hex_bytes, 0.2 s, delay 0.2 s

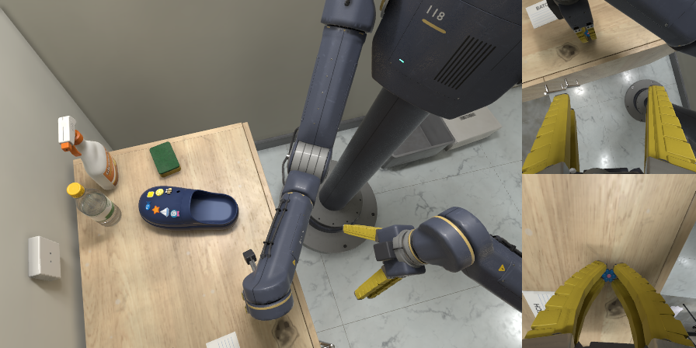R 46 888 42, 0 100 0, 96 0 29, 10. L 246 720 113, -39 92 -1, -9 -3 100, 110. Camera 1695, 4 91 41, 100 -5 0

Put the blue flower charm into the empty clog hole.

7F4804744800800800ED1800800800800800800002
